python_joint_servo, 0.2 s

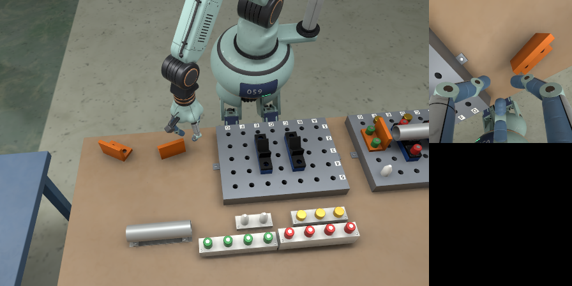R joints 40 22 117 9 36 108, 319 -272 112, 0 1 -100, -90 -43 -1, 35, tips 0 -25 146, 22 13 147, -22 13 146. Torso joints 282. Base. Camera 989 -241 961, -59 4 -81, 11 99 -3
arm.servo_j([0.690, 0.381, 2.039, 0.159, 0.633, 1.886])
arm.gripper.move(0.035)
arm.move_thumb(0.000, -0.025, 0.146)
arm.move_index(0.022, 0.013, 0.147)
arm.move_middle(-0.022, 0.013, 0.146)
torso.move(0.282)
base.move(0.000, 0.000, 0.000)

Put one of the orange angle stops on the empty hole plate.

arm.servo_j([0.761, 0.465, 1.939, 0.144, 0.642, 1.925])
arm.move_thumb(0.000, -0.026, 0.147)
arm.move_index(0.023, 0.013, 0.147)
arm.move_middle(-0.023, 0.013, 0.147)
